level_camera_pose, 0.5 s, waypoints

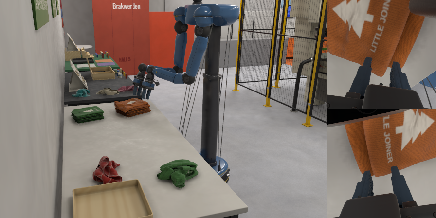R -227 678 2472, -24 95 -21, -71 -32 -63, 34. L -147 678 2367, -24 95 -21, 71 32 63, 34. Base. Camera 800, 0 31 95, 100 0 0
R443670868476595479429468437034 L463670842476595479571532563034 B500500500

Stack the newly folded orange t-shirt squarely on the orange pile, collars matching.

R443677868480596482429473435034 L462678841481597483572526564034
